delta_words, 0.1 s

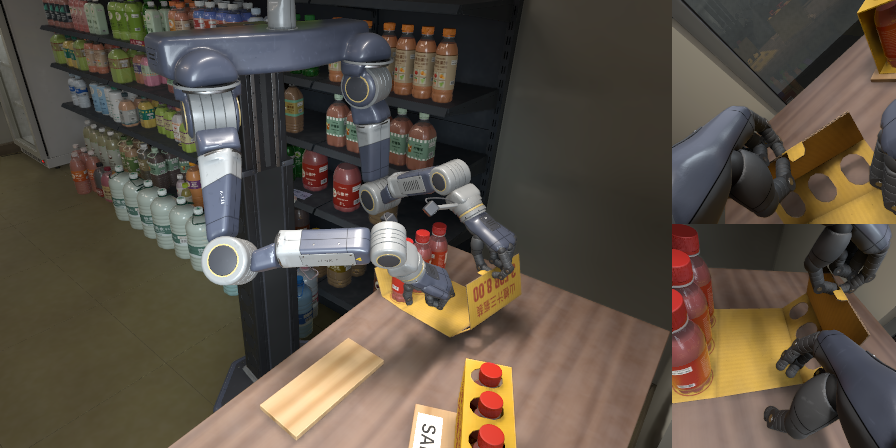R 195 644 828, -7 95 30, 99 3 15, 44, tips 15 18 124, 24 77 125, 6 76 125, -10 41 65, -22 40 59. L 339 589 832, 13 98 -16, -62 21 76, 0, tips 18 -42 105, 19 -56 107, 6 -45 63, -10 -43 56, -22 -42 51. Base. Camera 735, 0 48 88, 100 -1 0

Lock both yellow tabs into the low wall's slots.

R left 14 up 36 near 13 tipaway 10 cw 12 tipleft 4 open 1t500500500i500500500m500500500r500499501l500500501 L left 7 up 9 away 8 tipnear 2 tipright 2 open 1t502489493i503512493m500500500r500500500l500500500 B500500500
